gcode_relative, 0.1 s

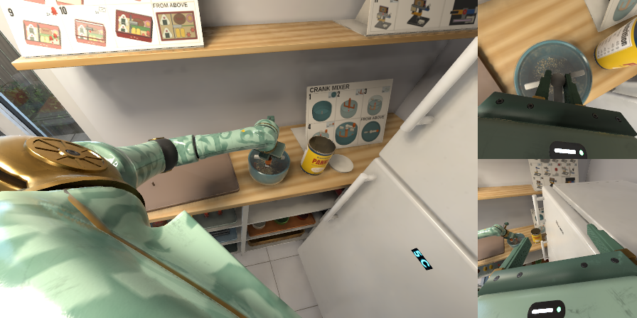R 356 -307 611, 83 47 -29, 54 -80 25, 110. L 544 271 118, 51 11 -86, 21 -98 0, 24. Base. Head 40 49. Camera 86 49 646, 51 42 -75, 64 -77 0

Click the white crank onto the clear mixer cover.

T1 G91 G1 X-0.3 Y-0.1 Z0.1
T2 G91 G1 X-0.2 Y-0.7 Z-2.5 A0.0 B0.0 C0.0 S0.0
